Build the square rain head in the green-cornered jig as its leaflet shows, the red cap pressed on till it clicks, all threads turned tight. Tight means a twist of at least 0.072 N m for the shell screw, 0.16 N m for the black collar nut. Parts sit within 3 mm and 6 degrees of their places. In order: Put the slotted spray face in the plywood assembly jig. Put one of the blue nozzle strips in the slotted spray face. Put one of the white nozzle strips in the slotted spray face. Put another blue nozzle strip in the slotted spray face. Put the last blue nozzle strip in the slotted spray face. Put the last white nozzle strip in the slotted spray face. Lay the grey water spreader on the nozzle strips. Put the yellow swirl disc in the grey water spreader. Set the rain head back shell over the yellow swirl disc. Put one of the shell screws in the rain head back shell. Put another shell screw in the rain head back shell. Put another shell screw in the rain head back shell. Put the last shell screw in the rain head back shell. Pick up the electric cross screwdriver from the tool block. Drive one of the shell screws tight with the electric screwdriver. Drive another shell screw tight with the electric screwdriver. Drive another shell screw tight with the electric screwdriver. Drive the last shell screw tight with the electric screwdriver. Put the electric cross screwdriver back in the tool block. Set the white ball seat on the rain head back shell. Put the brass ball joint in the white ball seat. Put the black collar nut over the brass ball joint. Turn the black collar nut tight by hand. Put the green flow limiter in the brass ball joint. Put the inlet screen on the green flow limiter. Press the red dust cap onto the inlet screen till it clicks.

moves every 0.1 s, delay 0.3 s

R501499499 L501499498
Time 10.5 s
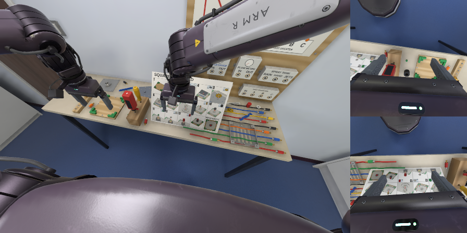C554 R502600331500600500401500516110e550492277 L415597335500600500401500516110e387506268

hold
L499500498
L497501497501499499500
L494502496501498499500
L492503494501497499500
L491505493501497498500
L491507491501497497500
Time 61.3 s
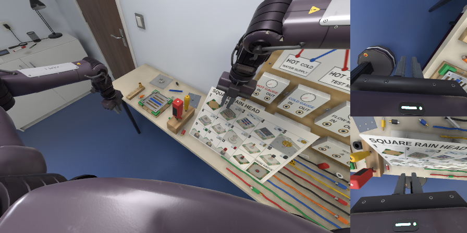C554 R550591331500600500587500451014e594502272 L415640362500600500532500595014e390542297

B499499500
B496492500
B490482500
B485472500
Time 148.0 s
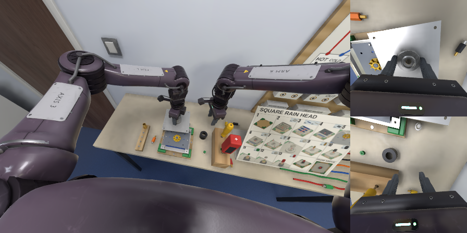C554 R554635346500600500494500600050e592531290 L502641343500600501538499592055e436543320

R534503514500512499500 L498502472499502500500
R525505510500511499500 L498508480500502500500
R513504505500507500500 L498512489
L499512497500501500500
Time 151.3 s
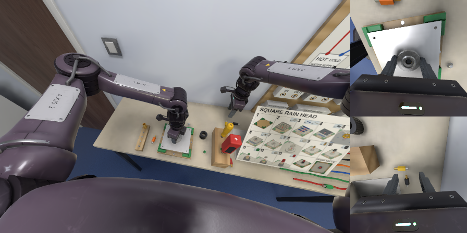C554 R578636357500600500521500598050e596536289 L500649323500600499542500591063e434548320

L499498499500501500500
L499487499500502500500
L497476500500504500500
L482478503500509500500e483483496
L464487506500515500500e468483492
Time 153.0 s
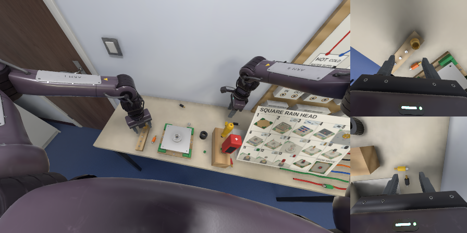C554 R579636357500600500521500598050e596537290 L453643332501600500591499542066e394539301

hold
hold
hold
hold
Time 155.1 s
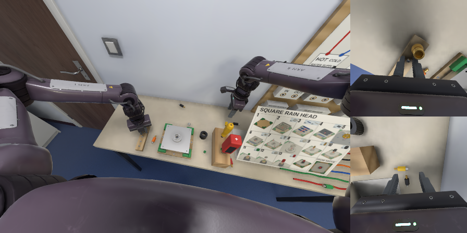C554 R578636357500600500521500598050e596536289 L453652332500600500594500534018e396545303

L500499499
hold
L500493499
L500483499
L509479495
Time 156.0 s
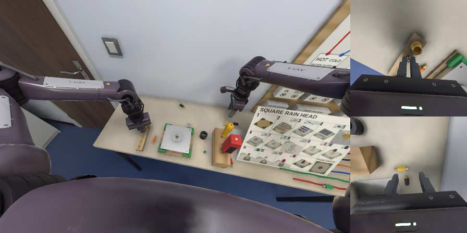C554 R579636357500600500521500598050e596536290 L456645331500600500594500534008e398542304

L550493476e542499522
L549494475e544501519
L548495476e546502516
L546495477e546503513
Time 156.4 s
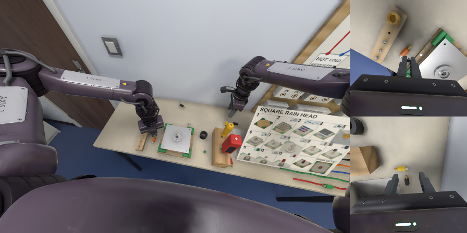C554 R578636357500600500521500598050e596536289 L476642321499600500594501534008e413541314

L543495479e542503510
L539497480e538504507
L534498483e537500503
L528501486e534493500
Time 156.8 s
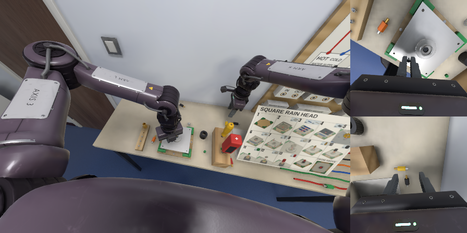C554 R578636357500600500521500598050e596536289 L497639312499600500594501534008e433541320

L520506489e527496499
L512510493e516503500
L503513497
L499511500
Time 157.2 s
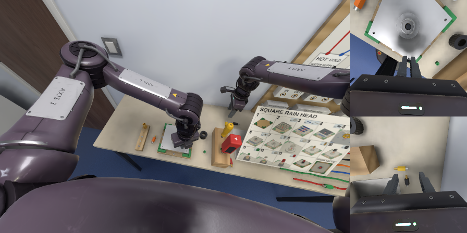C554 R578636357500600500521500598050e596536289 L511640305499600500594501534008e447540320

hold
hold
hold
hold
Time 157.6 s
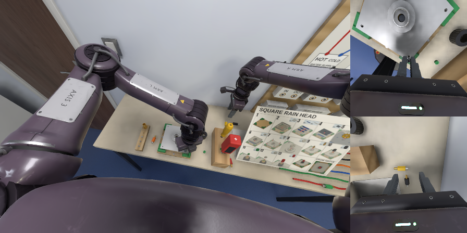C554 R578637357500600500521500598050e596537290 L513645304500600499594501534008e450543320

hold
L498500499
L497500499
hold
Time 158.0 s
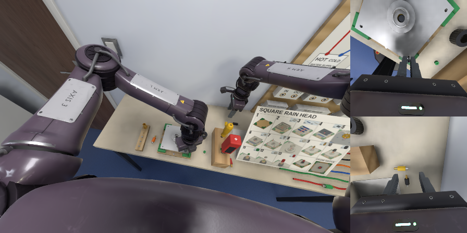C554 R578636357500600500521500598050e596537290 L513645304500600500594500534008e450543320

hold
L499499499
hold
L499500499500500499500
L500501499
L500502499499500499500
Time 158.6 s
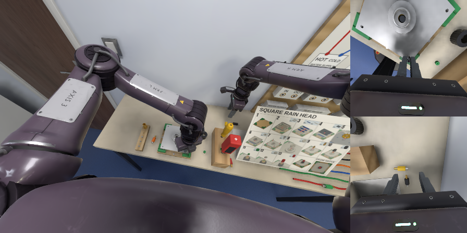C554 R578636357500600500521500598050e596537290 L513645304500600500594500534008e449543320

L500502499
L499502499
L499502499
L499502499
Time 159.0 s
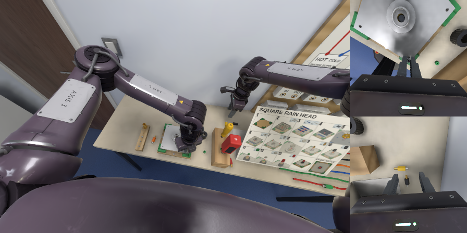C554 R578636357500600500521500598050e596537290 L513646304501600499594500534008e449544320

L499502499
L499503499
L499503499
hold
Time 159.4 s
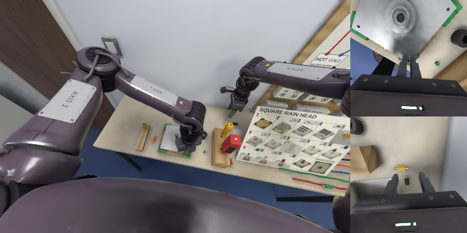C554 R578636357500600500521500598050e596537290 L513647304501600499594500534008e449544320

L499500499
hold
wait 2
L499499499500500500510
hold
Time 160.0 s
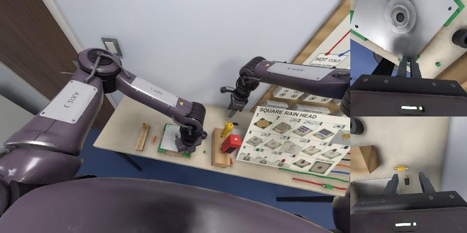C554 R578636357500600500521500598050e596537290 L513648304501600499594500534008e449545320

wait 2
L497494500
L493484501
L482482505
L466488510
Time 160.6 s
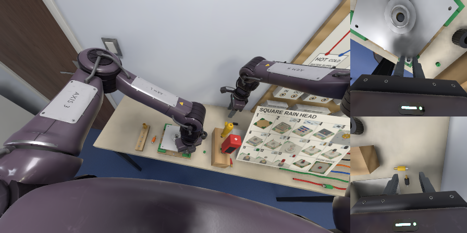C554 R578636357500600500521500598050e596537290 L513648304501600499594500534018e449544320

L455493514
L450496516e452490492
L449497516501500500500
L449497516
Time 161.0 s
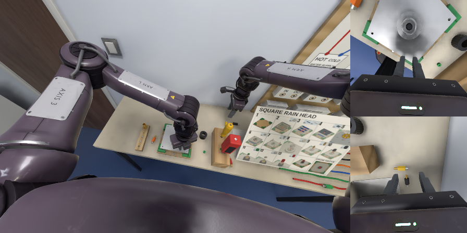C554 R578637357500600500521500598050e595537290 L503642308501600499594500534018e434540320

L450498516
L450499516
L450499516500500501500e461497477
L452500515e466499477
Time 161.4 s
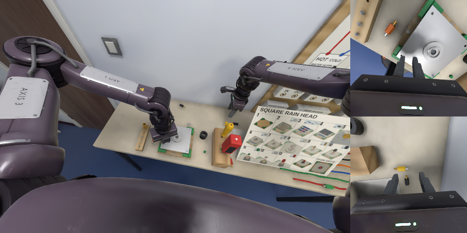C554 R578636357500600500521500598050e596536289 L481640315501600500594499534018e412537313

L458501514e469509478
L464504511e473513480
L475509507
L489515503501500501500
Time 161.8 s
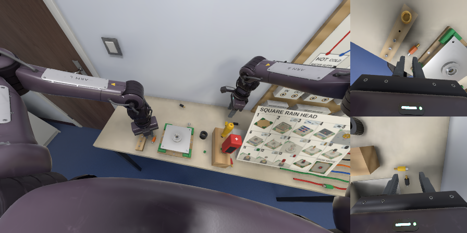C554 R578636357500600500521500598050e596536290 L460641322501600499594499534018e395538301

L498515501
Le502507503
hold
L500499498
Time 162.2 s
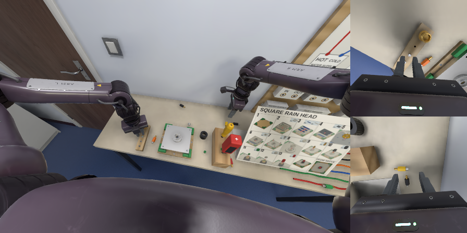C554 R579636357500600500521500598050e596537290 L451646325500600500594500534018e392542299

hold
hold
hold
L502499499
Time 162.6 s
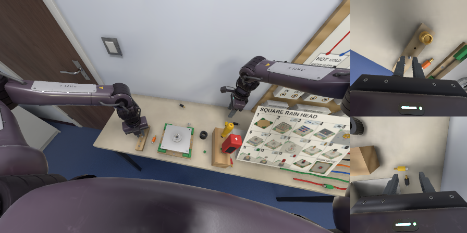C554 R578636357500600500521500598050e596536289 L451646325500600500594500534018e391543299

hold
hold
hold
L501506499
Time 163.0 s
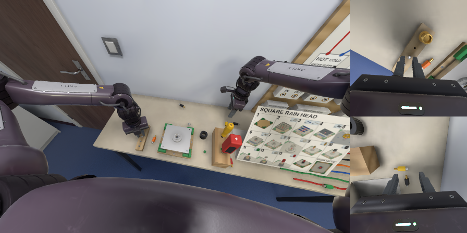C554 R578636357500600500521500598050e596536289 L451646325500600500594500534018e391543299

L502512499
L501512499
L501509499
hold
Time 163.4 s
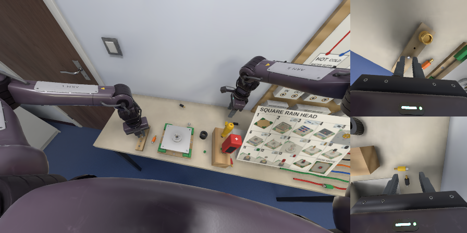C554 R578636357500600500521500598050e596536290 L452649325500600500594500534018e392544300

L500501498
hold
hold
L500499499500500500482
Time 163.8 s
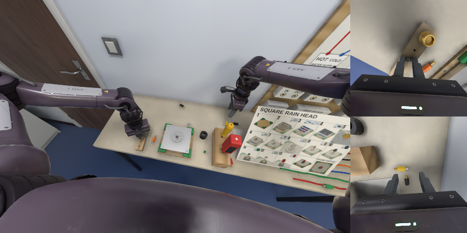C554 R578636357500600500521500598050e596536289 L452652325500600500594500534018e393545300

hold
hold
hold
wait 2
L500498499
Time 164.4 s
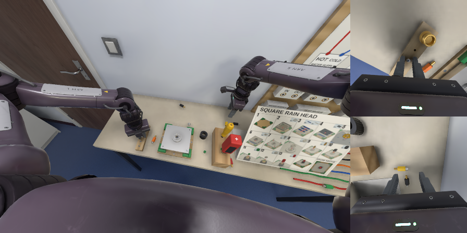C554 R578636357500600500521500598050e596536289 L452652325500600500594500534009e393545300

L500490499
L502482498
L513481492
L525483487
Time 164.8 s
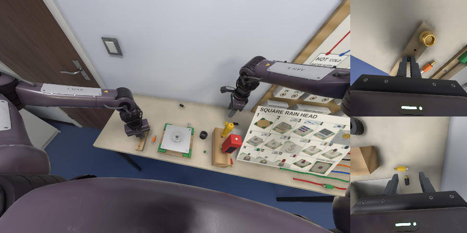C554 R578636357500600500521500598050e596536289 L452650325500600500594500534008e392545300

L533487483
L537489481e528494521
L537491480e530494521
L534492481e531497519
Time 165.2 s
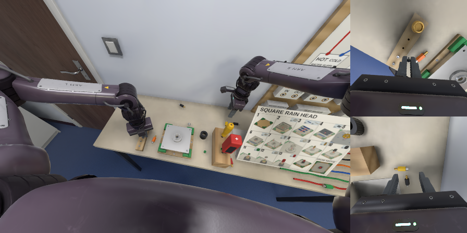C554 R579636357500600500521500598050e596536290 L461643321500600500594500534008e397542304

L529495483e526499515
L525497485e526501513
L519502489e520503510
L513508494
